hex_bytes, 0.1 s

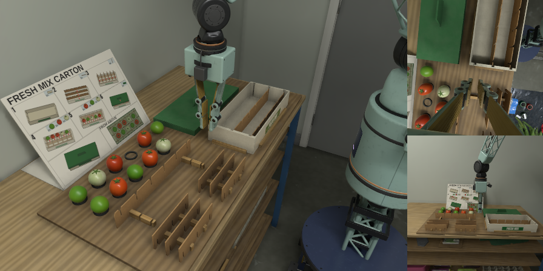R 18 565 873, 0 100 2, 87 1 -49, 18. Base. Camera 695, 0 58 82, 100 -1 0

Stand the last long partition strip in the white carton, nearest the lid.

6CD7BA801800800800E5C800800800
